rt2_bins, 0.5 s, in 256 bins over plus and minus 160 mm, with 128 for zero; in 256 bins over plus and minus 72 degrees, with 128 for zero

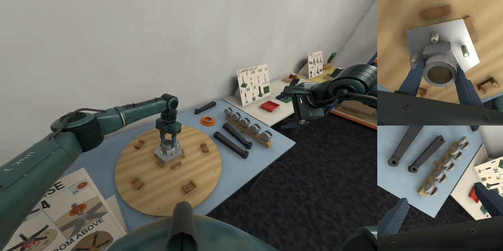R 512 -384 308, 62 0 -78, 78 0 62, 110. L 538 84 118, -19 11 -98, -50 -87 0, 50. Base. Camera 115 -3 580, 77 -3 -64, -4 -100 0

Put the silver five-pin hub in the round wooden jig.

0 128 128 128 128 128 128 0 129 128 119 128 128 128 161 128 128 128
